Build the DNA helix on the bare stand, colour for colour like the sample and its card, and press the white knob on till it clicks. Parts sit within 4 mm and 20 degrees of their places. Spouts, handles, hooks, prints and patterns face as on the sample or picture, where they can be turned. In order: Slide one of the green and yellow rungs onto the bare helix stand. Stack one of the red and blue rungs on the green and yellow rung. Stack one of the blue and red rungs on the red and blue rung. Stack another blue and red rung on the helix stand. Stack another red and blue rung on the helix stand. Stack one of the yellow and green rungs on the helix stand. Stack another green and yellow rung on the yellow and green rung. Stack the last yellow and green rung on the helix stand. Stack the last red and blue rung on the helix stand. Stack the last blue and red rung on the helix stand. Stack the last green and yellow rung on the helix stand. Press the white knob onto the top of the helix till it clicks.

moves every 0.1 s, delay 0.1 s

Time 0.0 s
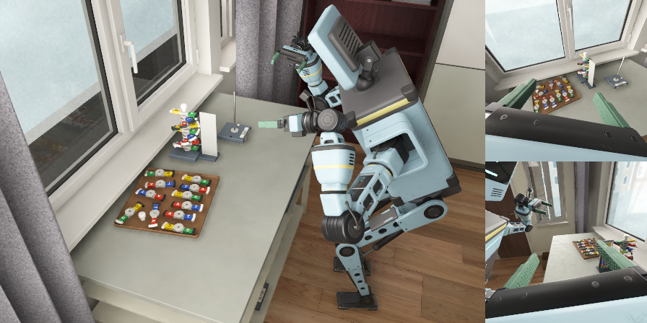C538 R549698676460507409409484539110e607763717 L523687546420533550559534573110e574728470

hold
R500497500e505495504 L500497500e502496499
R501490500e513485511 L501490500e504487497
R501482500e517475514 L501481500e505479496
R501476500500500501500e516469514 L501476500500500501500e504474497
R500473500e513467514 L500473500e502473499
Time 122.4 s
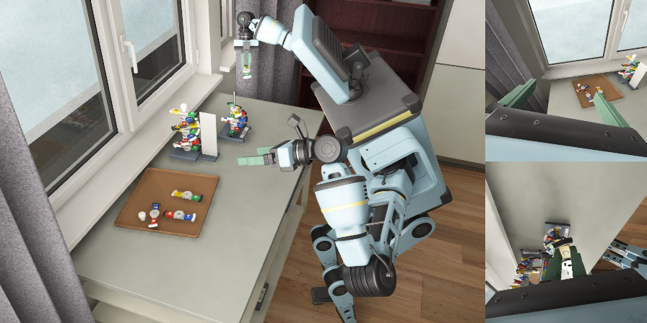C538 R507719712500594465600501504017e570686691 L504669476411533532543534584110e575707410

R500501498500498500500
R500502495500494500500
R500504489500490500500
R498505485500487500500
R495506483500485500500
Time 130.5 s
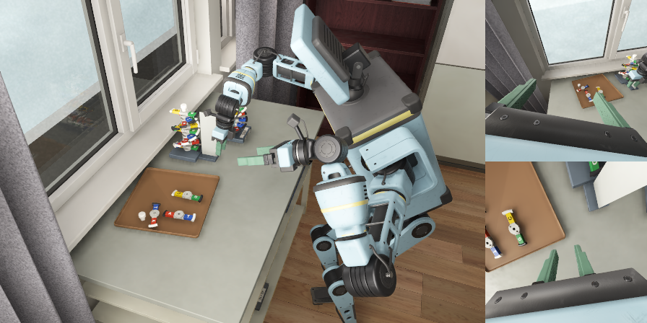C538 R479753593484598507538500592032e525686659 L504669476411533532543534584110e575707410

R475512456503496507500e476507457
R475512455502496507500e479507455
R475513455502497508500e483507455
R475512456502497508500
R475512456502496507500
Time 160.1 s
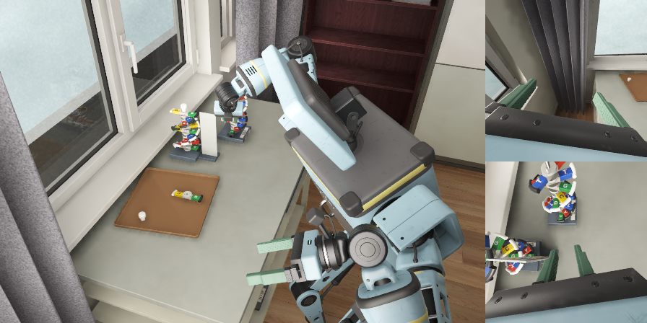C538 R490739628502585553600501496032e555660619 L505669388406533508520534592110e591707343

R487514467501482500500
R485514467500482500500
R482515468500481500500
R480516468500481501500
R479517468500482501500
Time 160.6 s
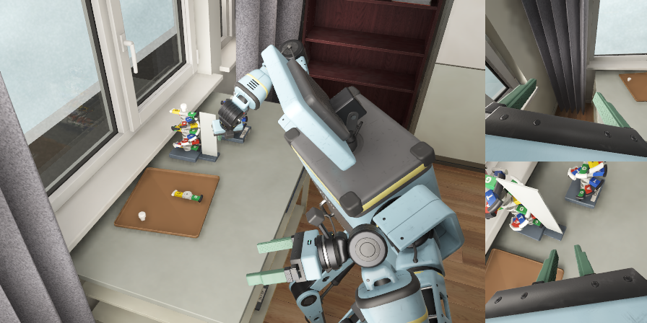C538 R482747609483584551595500531032e547665620 L505669388406533508520534592110e591707343

R479516468501482500500
R478516468501482500500
R478516468500481501500
R478516468500481501500
R479516467501482501500
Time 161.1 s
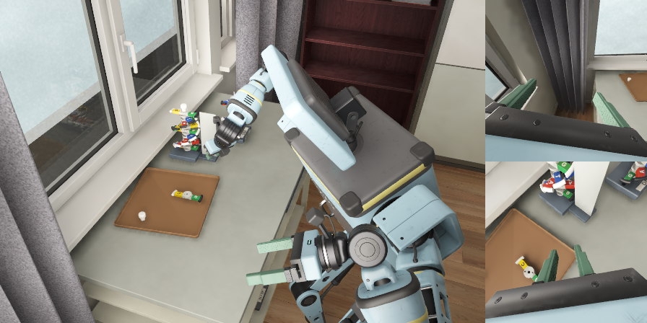C538 R471756591466583543579500562032e534676621 L505669388406533508520534592110e591707343

R479516467501482501500
R479517468500482501500
R481517470500481500500
R483518473500482500500
R485520477500484501500
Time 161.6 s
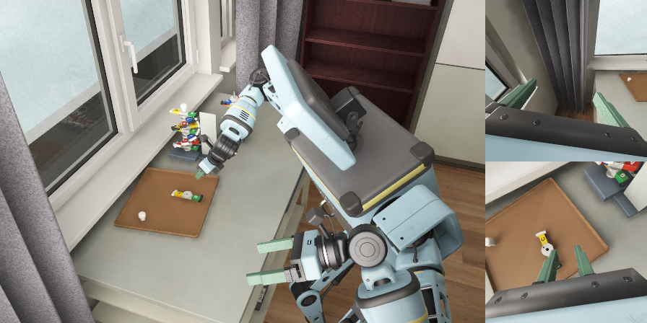C538 R460765573452582530552500585032e523690618 L505669388406533508520534592110e591707343

R488521481500486501500
R492517487500489501500
R496512493500493501500
R499506496500497500500
R500502499
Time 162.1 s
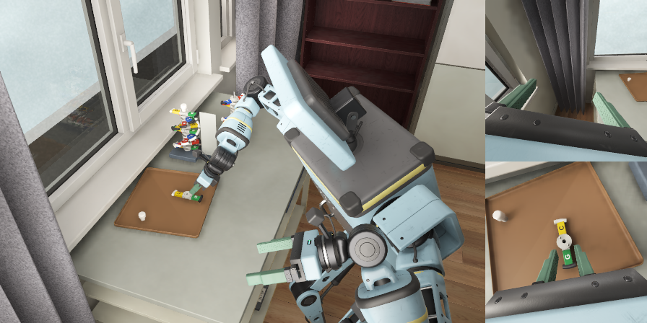C538 R454775564445582518531500595032e518698616 L505669388406533508520534592110e591707343

hold
hold
hold
R500506500
R499512500
R499515500
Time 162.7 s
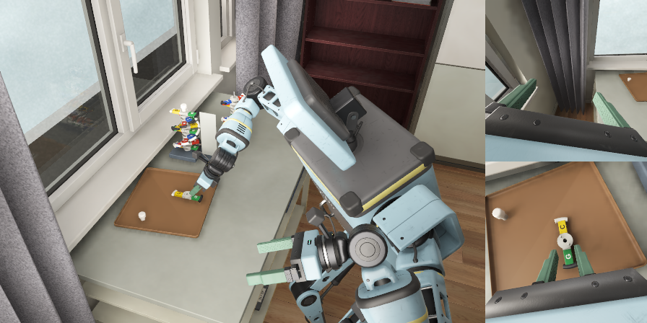C538 R454776564445582518531500595032e518699615 L505669388406533508520534592110e591707343

R500516500
R500513500
R500509500
hold
R500502500
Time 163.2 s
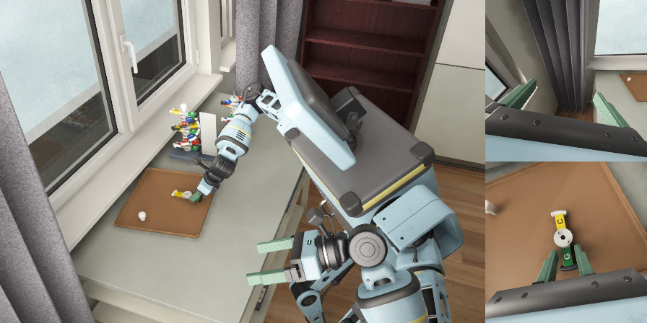C538 R454784564445582517531500595032e517703614 L505669388406533508520534592110e591707343

hold
R500500500500500500468
hold
hold
hold
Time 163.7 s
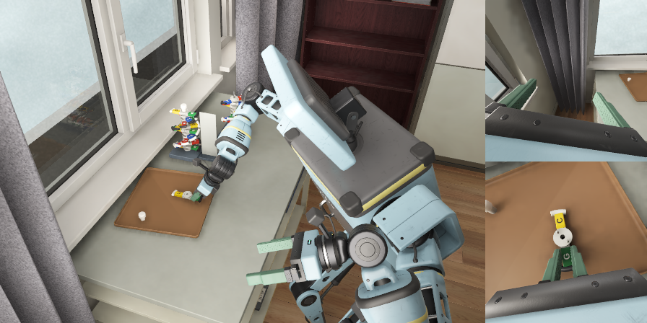C538 R454784564445582517531500595017e517703614 L505669388406533508520534592110e591707343

hold
hold
R500493500
R500485501
R501475502500503500500
R501467504500507500500
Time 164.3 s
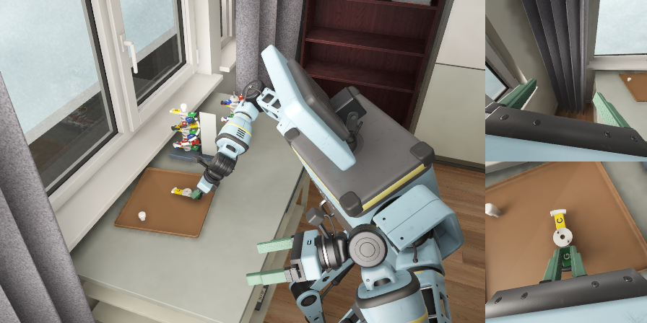C538 R454779564445582518531500595017e517701615 L505669388406533508520534592110e591707343

R501458511500511500500
R500453516500514500500
R499453521500516500500
R499455526500517500500
R497457531500517500500
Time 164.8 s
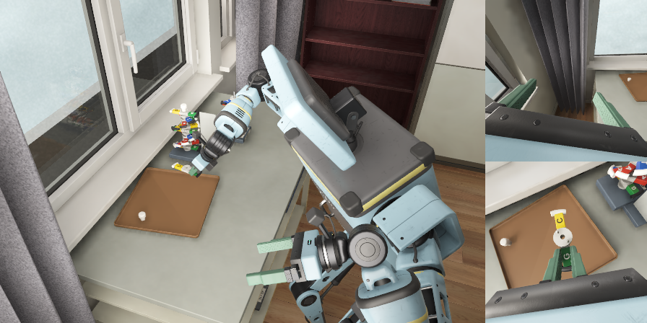C538 R454755572451582530553501585017e521691617 L505669388406533508520534592110e591707343

R496460534500516500500e513486504
R495463536500516500500e511491503
R495464538500516500500
R495465540501516500500
R496466540501516500500
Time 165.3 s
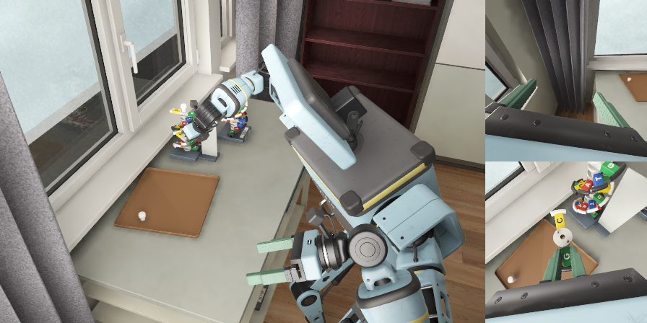C538 R452734592463582543577501564017e528683620 L505669388406533508520534592110e591707343

R499468541500517500500
R503471543500517500500
R507477545501518500500
R511482546501518500500
R516487547500518500500e513493502
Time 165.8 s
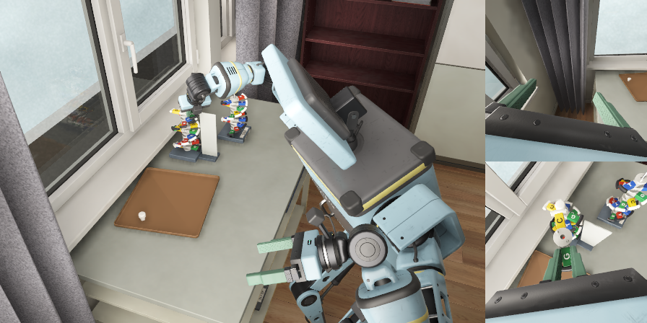C538 R453718618481582554595501532017e533678621 L505669388406533508520534592110e591707343

R520493547500518500500e515493502
R524499546501517500500e517491502
R527503545501517500500
R529507544500516500500
R529510543500515500500
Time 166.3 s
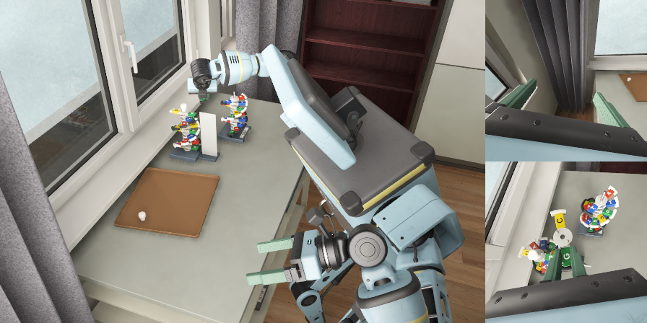C538 R464717642498582557600501503017e541674622 L505669388406533508520534592110e591707343

R530510542500516500500
R529510540500516500500
R526508536501514500500e507499500
R522507531501511500500e505502501
R516505523500508500500
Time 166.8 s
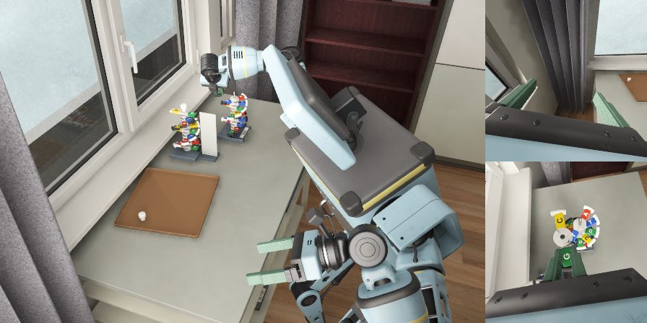C538 R479723664514582555597501475017e547671622 L505669388406533508520534592110e591707343

R510503514500505500500
R505502506
R501500502
hold
hold
hold
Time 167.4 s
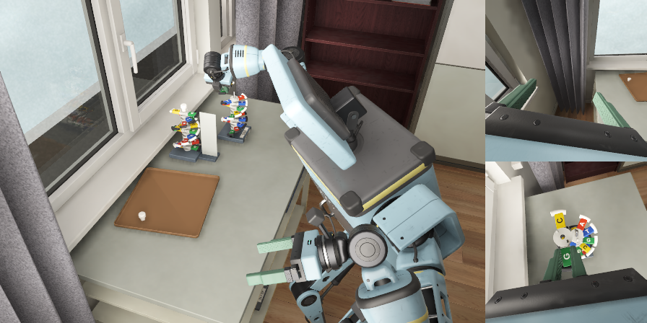C538 R483724670517582554595501469017e548671622 L505669388406533508520534592110e591707343

R504501500
R509502501500501500500
R514502502
R516502502
R514502502
R510502502
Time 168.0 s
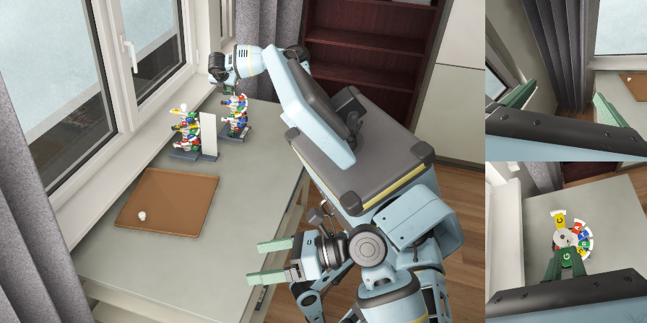C538 R488725670518582554595501468017e553669622 L505669388406533508520534592110e591707343

R505503501
R502504500
R500506500
R500509500
R500512500
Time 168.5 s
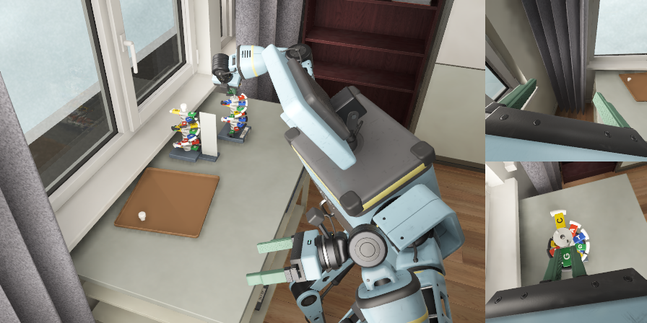C538 R491727671518582554595501468017e555668622 L505669388406533508520534592110e591707343

R499514500e499506501
R500513500
R500511500
R500508500
R500506500
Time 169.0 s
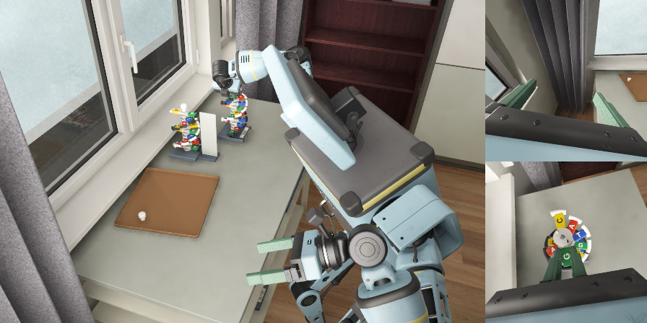C538 R491734671518582554595501468017e554670623 L505669388406533508520534592110e591707343

hold
hold
hold
R500500500500500500515
hold
hold
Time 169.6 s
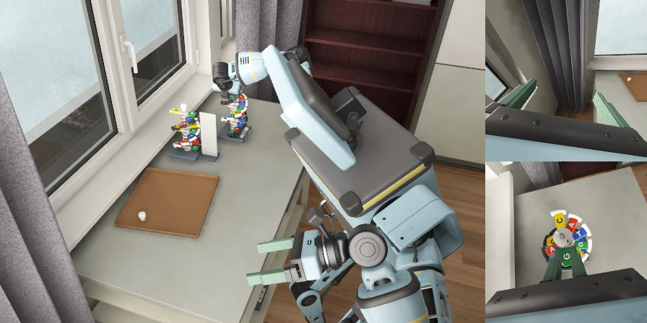C538 R491735671518582554595501468019e553671623 L505669388406533508520534592110e591707343

hold
hold
hold
R499494497
R498486494499500501509
R496476490498500501500
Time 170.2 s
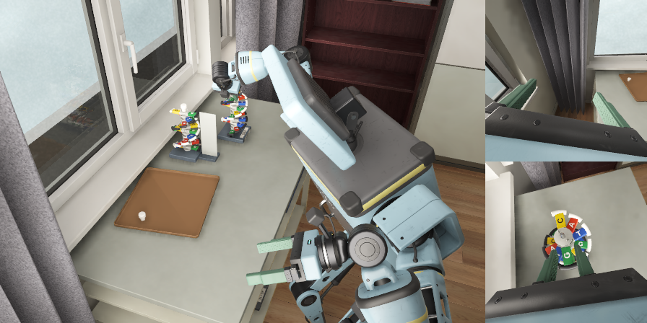C538 R491733670518583554595501468032e554670623 L505669388406533508520534592110e591707343

R494470485497499501500
R487473474497499501500e498499500
R480480464497500501500e490504501
R474489459496500501500
R471496456494499502500
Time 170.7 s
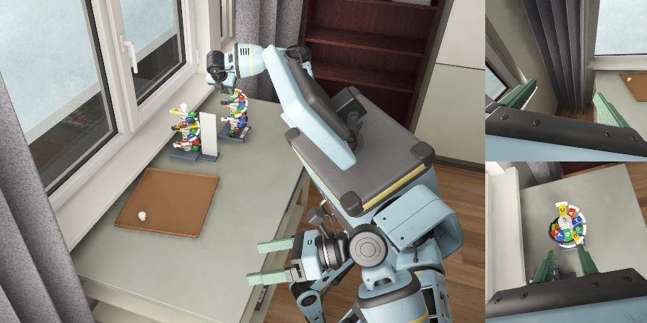C538 R484720656515586549595501469041e553669622 L505669388406533508520534592110e591707343

R469500455494499502500
R470501456494499502500
R470504455494499502500e471510498
R470506455495499501500
R470510456495499501500
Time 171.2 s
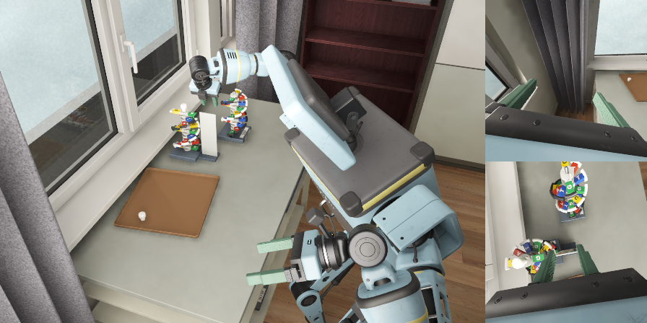C538 R468721631511591540596501471041e540674622 L505669388406533508520534592110e591707343

R470513456495499502500
R471515457495499502500
R472517457495499502500
R473520458494499502500
R473521458494499502500
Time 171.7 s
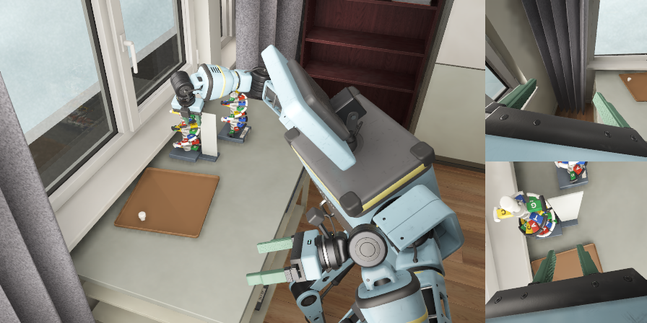C538 R453729606508595531596501472041e521688617 L505669388406533508520534592110e591707343

R473522459495499502500e469524482
R473524459495499501500e470520480
R473524459495499502500e471520478
R473523460495499502500e474521477
R474524460495499502500
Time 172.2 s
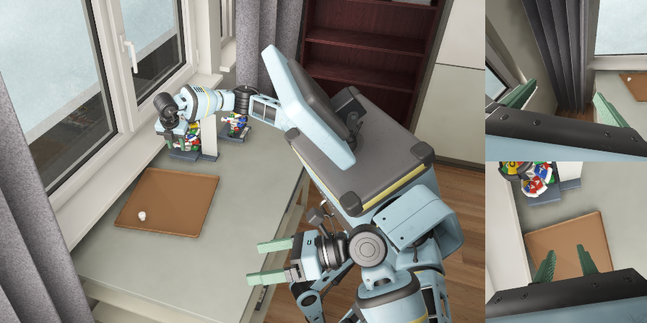C538 R438741583505598521597500474041e505701606 L505669388406533508520534592110e591707343

R473523459495499502500
R474523459495499502500
R473523459495499502500
R473524459495499502500
R474524459495499502500
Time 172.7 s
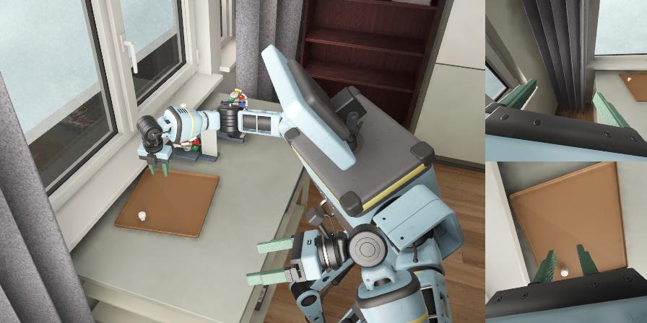C538 R424754560503599511597500475041e491711590 L505669388406533508520534592110e591707343

R474524460494499502500
R475525462494499502500
R479526467495500502500
R483525475496500502500
R489521484
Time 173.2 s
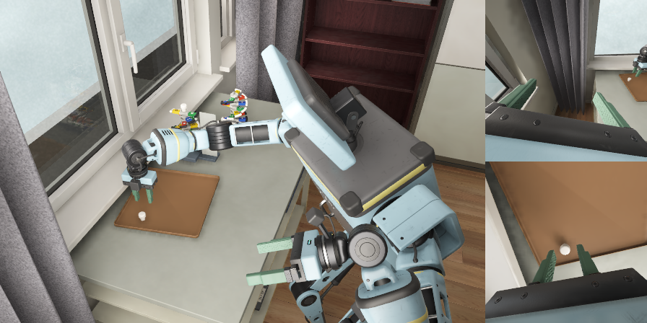C538 R412768539500600501597500476041e483717571 L505669388406533508520534592110e591707343

R494516491498499501500
hold
R500502500500500500500
R500500500
hold
